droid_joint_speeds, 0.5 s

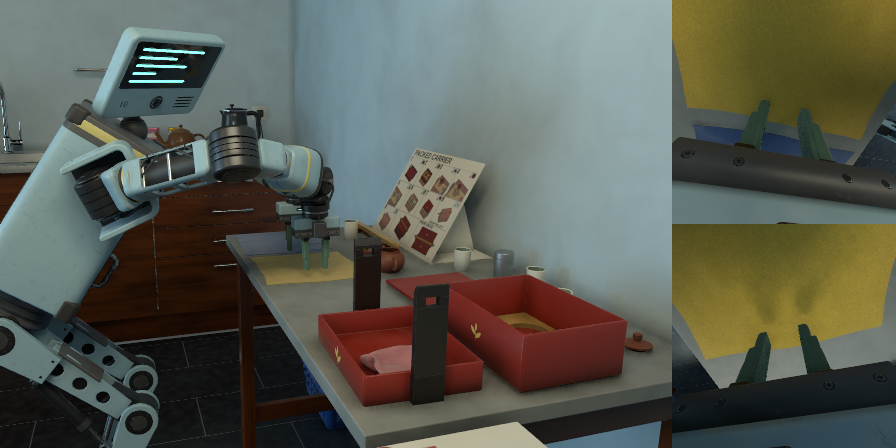R joints -32 142 56 95 108 -71 -42, 558 -239 36, 1 -1 -100, 100 1 0, 35. L joints 124 0 -89 67 90 -91 -22, 557 -52 36, 0 1 -100, -100 -1 0, 34. Torso joints 303. Base. Camera 171 -1700 479, 28 93 -22, 96 -29 1

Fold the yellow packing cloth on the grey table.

[-0.14, -0.03, 0.09, 0.00, -0.12, 0.00, 0.04, 0.69, -0.06, 0.00, -0.03, -0.01, -0.05, 0.05, 0.00, 0.69, -0.002, 0.000, 0.000, 0.000]
